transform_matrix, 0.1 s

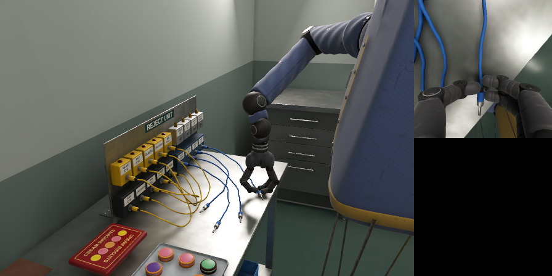R 446 -373 11, -2 3 -100, -86 -50 0, 3, tips 0 -16 159, 15 7 160, -15 12 160. Base. Camera 148 821 689, 37 -86 -35, -92 -39 -2
matrix: 0.503 -0.864 -0.018 0.446 -0.864 -0.503 0.027 -0.373 -0.033 0.002 -0.999 0.011; gripper: 0.003; thumb: 0.000 -0.016 0.159; index: 0.015 0.007 0.160; middle: -0.015 0.012 0.160
base: 0.000 0.000 0.000

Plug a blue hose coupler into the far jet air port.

matrix: 0.502 -0.864 -0.019 0.446 -0.864 -0.503 0.027 -0.373 -0.033 0.003 -0.999 0.040; gripper: 0.000; thumb: 0.000 -0.011 0.156; index: 0.015 0.003 0.158; middle: -0.015 0.008 0.158
